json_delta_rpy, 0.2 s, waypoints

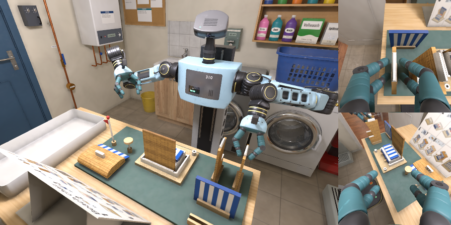R 402 -251 254, 35 66 -67, 88 -47 0, 68, tips 19 -42 131, 19 42 131, -19 42 131, -19 -42 131. L 466 294 165, 62 0 -79, -1 -100 0, 19, tips 18 17 131, 19 -18 131, -19 -16 131, -19 17 131. Base. Camera 996 299 600, -75 -43 -50, -50 87 0

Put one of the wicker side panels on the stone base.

{"right": {"position": {"x": 0.1, "y": -0.1, "z": -0.1}, "thumb": {"thumb_x": 0.0, "thumb_y": -0.2, "thumb_z": 0.0}, "index": {"index_x": 0.0, "index_y": 0.1, "index_z": -0.1}, "ring": {"ring_x": 0.0, "ring_y": 0.4, "ring_z": 0.0}}, "left": {"position": {"x": 0.0, "y": 0.0, "z": 0.1}, "grip": 0.09, "thumb": {"thumb_x": 0.0, "thumb_y": -5.7, "thumb_z": 0.0}, "index": {"index_x": 0.0, "index_y": 4.0, "index_z": 0.0}, "middle": {"middle_x": 0.0, "middle_y": 6.2, "middle_z": 0.0}, "ring": {"ring_x": 0.0, "ring_y": -5.1, "ring_z": 0.0}}}
